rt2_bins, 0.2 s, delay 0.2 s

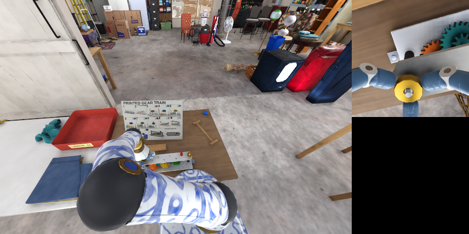R 318 294 102, 0 0 -100, -72 -70 0, 30, tips 0 -26 132, 18 12 132, -18 11 132. Base. Camera 19 143 777, 68 -8 -73, -11 -99 0

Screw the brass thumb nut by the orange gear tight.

0 129 128 128 128 128 217 180 128 129 128 128 128 128 128 128 128 128 128 128
